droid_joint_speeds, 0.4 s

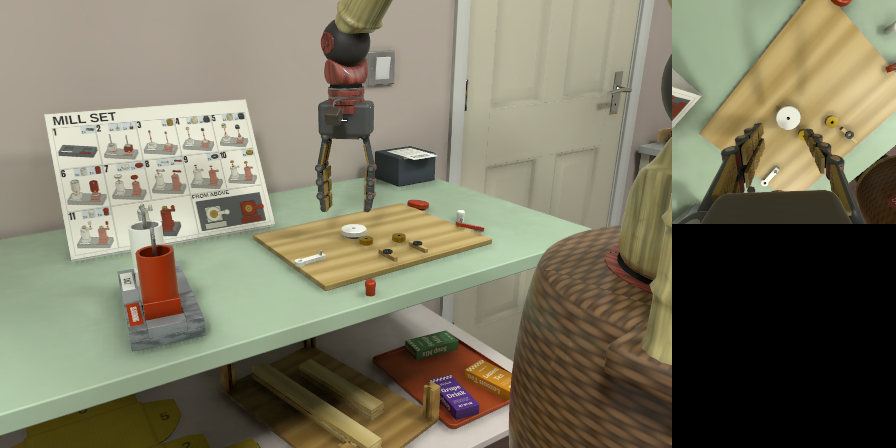R joints -1 21 33 84 1 42 50, 626 11 947, 0 1 -100, -76 -65 0, 65. Torso joints 269. Camera -176 615 1253, 77 -55 -33, -59 -81 -2

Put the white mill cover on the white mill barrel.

[0.06, 0.06, 0.02, -0.04, -0.01, -0.05, -0.02, 0.51, 0.000]
